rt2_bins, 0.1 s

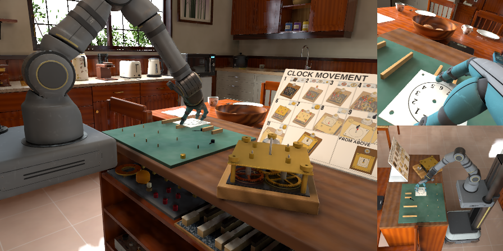R 527 7 81, 5 53 -85, 100 0 5, 74, tips 13 -2 105, 20 78 107, 5 91 105. Base. Camera -142 -713 323, 65 71 -26, 74 -67 1

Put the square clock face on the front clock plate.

0 128 123 131 125 128 126 68 128 128 128 128 128 128 128 128 128 128 128 128
